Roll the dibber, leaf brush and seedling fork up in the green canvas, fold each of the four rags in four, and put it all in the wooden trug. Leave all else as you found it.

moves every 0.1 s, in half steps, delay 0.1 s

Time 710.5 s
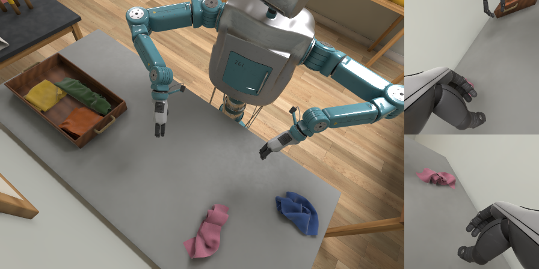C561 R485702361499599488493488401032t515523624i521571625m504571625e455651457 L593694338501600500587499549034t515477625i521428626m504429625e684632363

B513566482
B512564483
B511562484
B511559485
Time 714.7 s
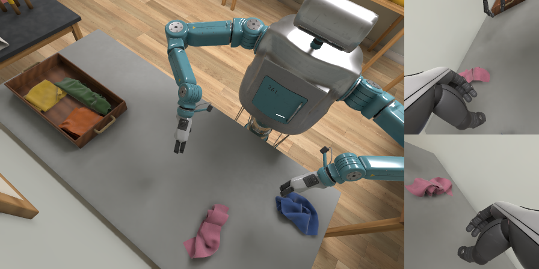C561 R503702346497599488476488404032t515523624i521571625m504571625e491651445 L605694304501600499594499533034t515477625i521428626m504429625e700632312

hold
hold
hold
hold
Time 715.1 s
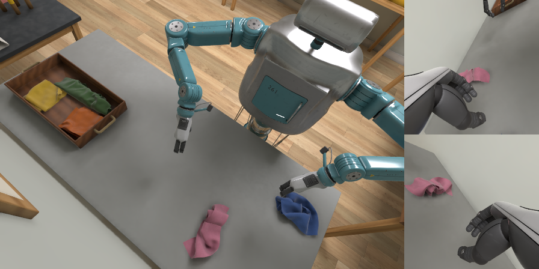C561 R504702346497599489476488404032t515523624i521571625m504571625e491651445 L606694303501600500594499533034t515477625i521428626m504429625e700632312

hold
L481508494t500499500i500501500m500501500
L459516488
L444522484
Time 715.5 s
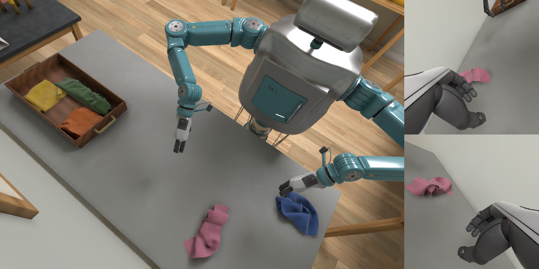C561 R503702346497599489476488404032t515523624i521571625m504571625e491651445 L605695303501600500594499533034t515477625i521429626m504429625e699632311

L439526480
L433532479
L429536480
L424542481500498503500e416512482
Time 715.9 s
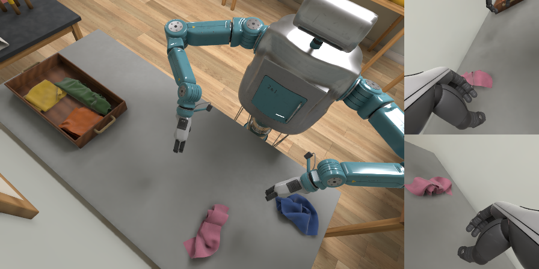C561 R503702346497599489476488404032t515523624i521571625m504571625e491651445 L592700299501600500594499533032t515476625i521429626m504430625e685632306

L422544480
L424548481
L426550482
L429552484
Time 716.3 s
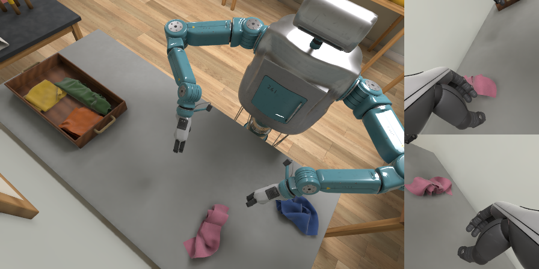C561 R503702346497599489476488404032t515523624i521571625m504571625e491651445 L576709295500600500594500534032t515476625i521429626m504430625e668636302

L433552486
L442552488
L447550489
L456546490
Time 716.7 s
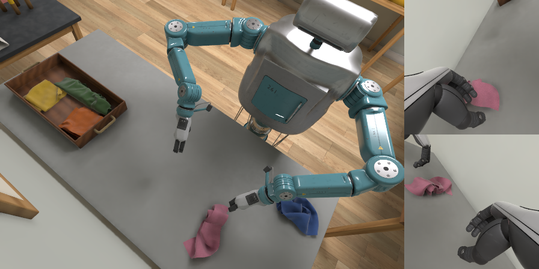C561 R503702346497599489476488404032t515523624i521571625m504571625e491651445 L563720292500600500594500533032t515476625i521429626m504430625e652643303

L464538494
L479524498
L492508499
hold
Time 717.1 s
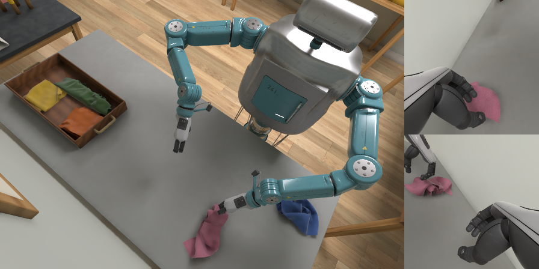C561 R503702346497599489476488404032t515523624i521571625m504571625e491651445 L555728291500600500594500533032t515476625i521429626m504430625e643650306

hold
hold
hold
L499514498i500501500e492502503
L497526500
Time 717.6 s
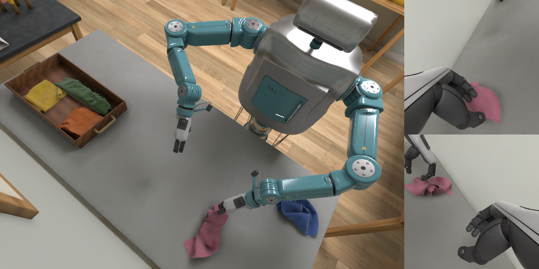C561 R503702346497599489476488404032t515523624i521571625m504571625e491651445 L555728291500600500594500534032t515476625i521429626m504430625e643650306

L496536501
L494538502
L497538500
L498534501
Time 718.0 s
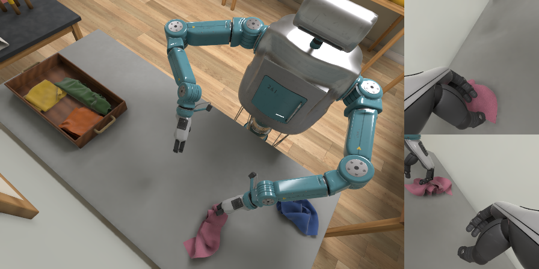C561 R503702346497599489476488404032t515523624i521571625m504571625e491651445 L554735291500600500594500534031t515476625i521430626m504430625e641653307

L500528500
L500524500
L500518500
L500514500
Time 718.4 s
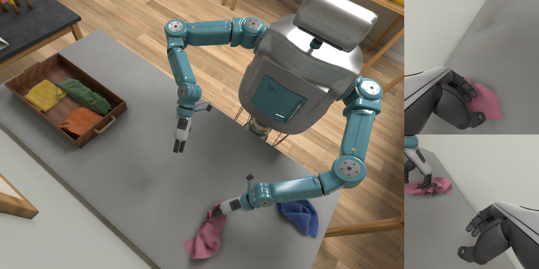C561 R503702346497599489476488404032t515523624i521571625m504571625e491651445 L554741291500600500594500534031t515476625i521430625m504430625e639657309

hold
Lm500501500
hold
hold
L500502500
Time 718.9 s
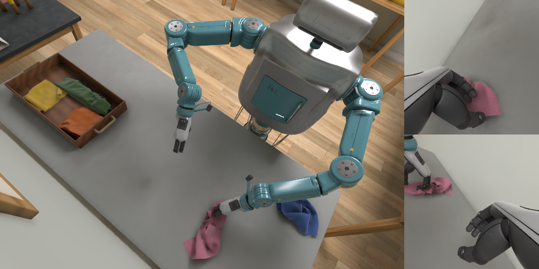C561 R503702346497599489476488404032t515523624i521571625m504571625e491650445 L554742291500600500594500534031t515476625i521430625m504431625e639659309

L500504500
hold
L500504500m500499500
L500504500
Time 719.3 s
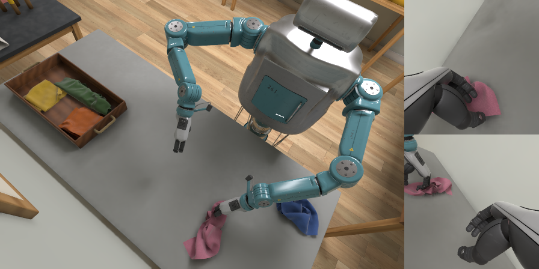C561 R503702346497599489476488404032t515523624i521571625m504571625e491651445 L554743291500600500594500534031t515477625i521430625m504431625e639659309

L500506500
Lt500497499i500502499m500501500
L500506500502500499500t501492498i500505499m500502500
Lt501487497i500508498m500503499
